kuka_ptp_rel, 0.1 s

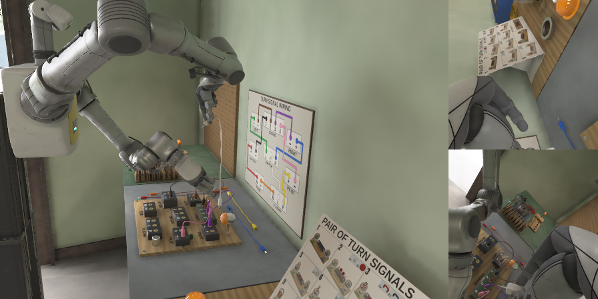R joints 116 77 -120 101 -26 53 95, 554 -200 462, 13 2 -99, -13 99 0, 1, tips 16 37 134, 17 61 135, 7 49 67, -11 47 60. L joints 41 -1 -66 99 -5 -75 -5, 561 -204 206, 69 17 -71, -23 97 1, 14, tips 15 -29 135, 17 -71 135, 7 -47 80, -11 -44 71. Torso joints 884. Base. Camera 280 -1317 680, 28 92 -27, 96 -28 3

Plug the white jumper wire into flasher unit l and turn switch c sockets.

R: GRIP(0.2)
L: PTP_REL {A1 -0.06, A2 -0.53, A3 0.22, A4 -2.21, A5 -0.88, A6 0.40, A7 1.04}
L: GRIP(13.3)
